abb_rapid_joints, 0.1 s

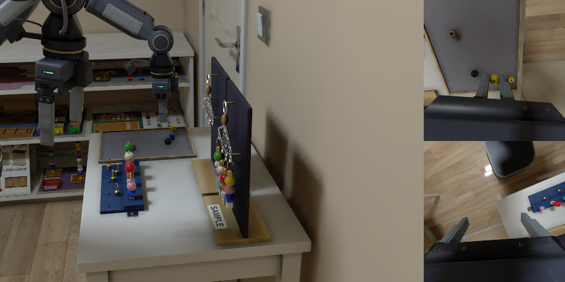R joints 1 7 -4 99 -19 80 18, 377 -311 268, -11 2 -99, 30 95 -2, 110. L joints 5 51 -2 70 -22 58 -4, 589 271 65, 0 0 -100, 17 99 0, 20. Torso joints 515. Base. Camera 486 -1196 594, 15 91 -38, 99 -16 0
T_ROB_R: MoveAbsJ [1.0,6.7,-4.0,98.5,-19.4,80.4,18.0], vmax, fine, tool0;
T_ROB_R: g_MoveTo 110.0;
T_ROB_L: MoveAbsJ [4.9,51.2,-2.0,70.3,-22.0,58.0,-4.2], vmax, fine, tool0;
T_ROB_L: g_MoveTo 19.8;
Set_torso [515.1];
Set_base [0.0,0.0,0.0];

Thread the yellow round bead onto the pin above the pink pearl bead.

T_ROB_L: MoveAbsJ [-0.6,48.1,-2.2,73.2,-21.5,60.6,1.4], vmax, fine, tool0;
T_ROB_L: g_MoveTo 15.7;
Set_base [0.2,0.0,0.0];
